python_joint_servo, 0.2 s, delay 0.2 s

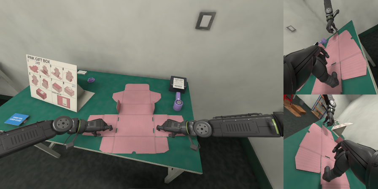R joints 90 57 -133 119 114 2 -49, 398 -114 46, 12 28 -95, 34 89 30, 31, tips 12 9 91, 13 70 91, 5 37 62, -8 34 56, -18 33 50. L joints 43 73 -75 113 120 -27 -70, 398 190 47, 10 -28 -95, -30 91 -30, 32, tips 12 -9 91, 13 -70 92, 5 -37 63, -8 -34 56, -18 -33 50. Torso joints 731. Base. Camera 133 1 603, 70 0 -71, 0 -100 0
right.servo_j([1.566, 1.001, -2.324, 2.080, 1.988, 0.034, -0.848])
right.gripper.move(0.031)
right.move_thumb(0.012, 0.009, 0.091)
right.move_index(0.013, 0.070, 0.091)
right.move_middle(0.005, 0.037, 0.062)
right.move_ring(-0.008, 0.034, 0.056)
right.move_little(-0.018, 0.033, 0.050)
left.servo_j([0.743, 1.277, -1.317, 1.981, 2.095, -0.477, -1.221])
left.gripper.move(0.032)
left.move_thumb(0.012, -0.009, 0.091)
left.move_index(0.013, -0.070, 0.092)
left.move_middle(0.005, -0.037, 0.063)
left.move_ring(-0.008, -0.034, 0.056)
left.move_little(-0.018, -0.033, 0.050)
torso.move(0.731)
base.move(0.000, 0.000, 0.000)

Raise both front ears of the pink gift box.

right.servo_j([1.359, 1.027, -2.203, 2.027, 1.911, -0.025, -0.910])
right.gripper.move(0.032)
right.move_thumb(0.013, 0.009, 0.091)
right.move_index(0.013, 0.070, 0.092)
right.move_middle(0.005, 0.036, 0.062)
right.move_little(-0.017, 0.032, 0.050)
left.servo_j([0.692, 1.277, -1.397, 1.951, 2.119, -0.409, -1.334])
left.move_index(0.013, -0.070, 0.091)
left.move_middle(0.005, -0.036, 0.063)
left.move_little(-0.017, -0.033, 0.050)
